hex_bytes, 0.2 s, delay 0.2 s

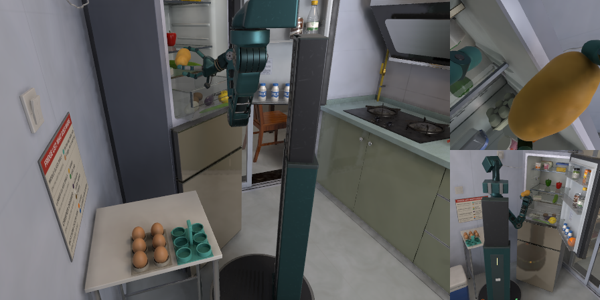R -194 197 1377, -99 -9 11, 3 -85 -52, 114, tips 0 -56 154, 59 34 153, -62 36 153. Base. Camera 1529, -1 42 91, 100 2 0

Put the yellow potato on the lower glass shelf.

66370A8708A16F696E54A800800800800800800800800800800800800
